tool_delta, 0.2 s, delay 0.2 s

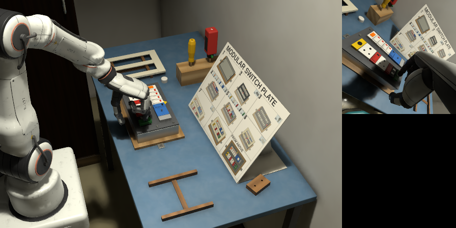R -138 1052 1139, 1 98 -21, 95 5 30, 39, tips 22 25 176, 21 108 178, 9 62 104, -14 56 92, -30 56 83. Base. Camera 1155, 0 67 74, 100 1 0

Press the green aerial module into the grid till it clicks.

R501498514502499500499t500500500i501500500m500500500r500500501l500500500 B500500500
